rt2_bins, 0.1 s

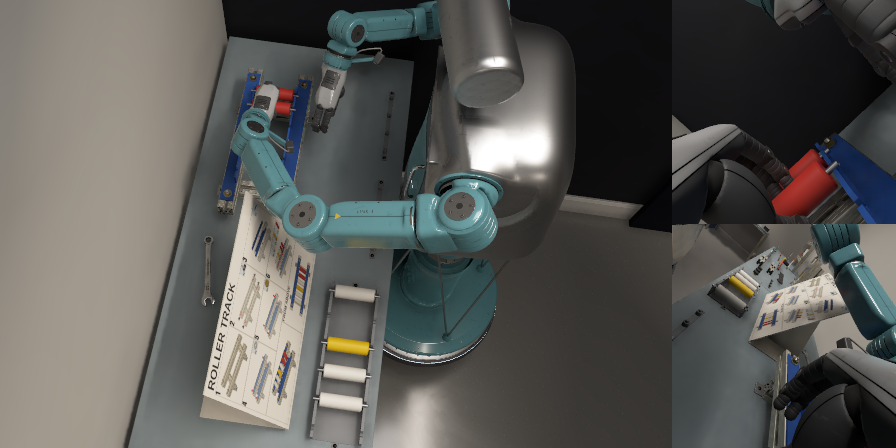R 351 -124 913, 4 14 -99, 27 95 14, 39, tips 15 19 124, 21 73 125, 4 74 125. L 490 -153 893, 2 -42 -91, -1 91 -42, 24, tips 15 -27 124, 20 -66 125, 4 -66 125. Base. Camera 259 812 2365, 2 -42 -91, -99 -14 4

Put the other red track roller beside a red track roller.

0 128 128 128 128 128 128 151 128 128 128 128 128 128 128 128 128 128 128 125 128 128 128 230 126 127 127 128 128 128 128 128 128 128 128 128
